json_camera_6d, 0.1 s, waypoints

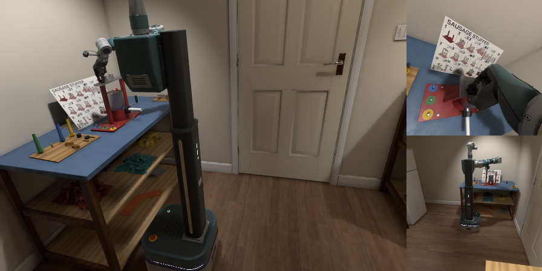R -623 -336 1484, 7 90 43, -73 -24 64, 13, tips 14 27 124, 15 66 125, 7 45 63, -10 42 56, -22 42 51. Base. Camera 1349, -7 -90 -43
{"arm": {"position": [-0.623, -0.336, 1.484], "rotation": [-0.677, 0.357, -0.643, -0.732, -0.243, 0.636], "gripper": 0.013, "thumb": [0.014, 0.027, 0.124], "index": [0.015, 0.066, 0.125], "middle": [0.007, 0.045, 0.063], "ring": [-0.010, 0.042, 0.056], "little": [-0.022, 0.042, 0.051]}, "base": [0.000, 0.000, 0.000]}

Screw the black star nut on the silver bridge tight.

{"arm": {"position": [-0.624, -0.337, 1.485], "rotation": [-0.941, 0.208, -0.266, -0.328, -0.382, 0.864], "gripper": 0.000, "thumb": [0.017, 0.047, 0.118], "index": [0.018, 0.046, 0.118], "middle": [0.007, 0.045, 0.063], "ring": [-0.011, 0.042, 0.056], "little": [-0.021, 0.042, 0.051]}, "base": [0.000, 0.000, 0.000]}
